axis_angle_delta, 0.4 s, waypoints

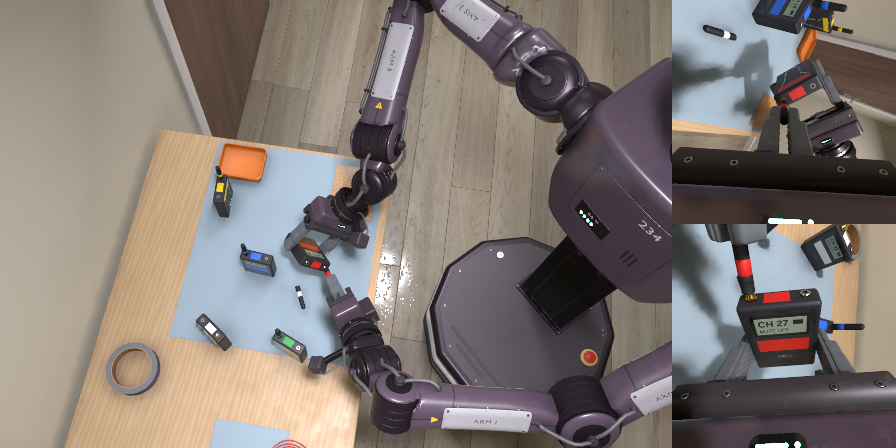R 485 -343 107, 70 -9 -71, 61 -44 66, 65. L 490 -242 143, -21 -86 -47, 3 -49 87, 8. Camera 686 40 1302, -22 -30 -93, -81 58 0

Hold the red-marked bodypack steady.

right position: 0.0 0.1 0.1; rotation: -0.19 -0.60 -0.78 0.3; gripper: 5.5
left position: -0.4 0.0 0.0; rotation: 0.00 -0.42 0.91 5.5; gripper: 0.0
